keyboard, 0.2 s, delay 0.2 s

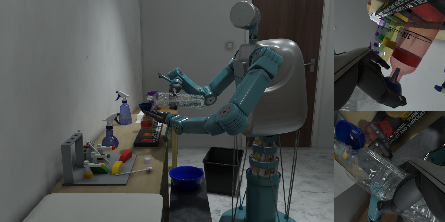R 30 248 1398, 4 0 -100, -8 100 -1, 43, tips 13 16 123, 21 78 125, 3 70 128. L -101 304 1399, -91 -34 23, -18 -17 -97, 50, tips 15 -2 125, 15 -91 125, 6 -43 74. Base. Camera 1225, 0 21 98, 100 2 0

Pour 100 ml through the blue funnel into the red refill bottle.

R> r2 l1 x15
